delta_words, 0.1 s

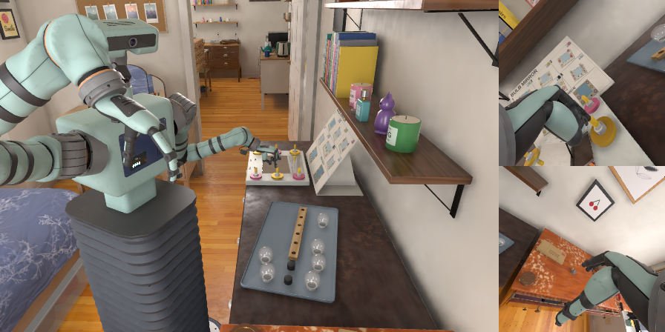R -158 219 461, 0 100 0, 88 0 -48, 81, tips 13 -10 103, 18 89 104, 3 90 105. L 101 630 1311, 35 93 -11, -94 35 4, 0, tips 18 -37 67, 15 -40 104, 5 -36 62. Base. Camera 713, -1 43 90, 100 2 0

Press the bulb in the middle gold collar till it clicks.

R right 3 away 1 tipaway 0 L right 1 up 5 away 1 tipleft 1t501499500i499499500m500500500 B500500500
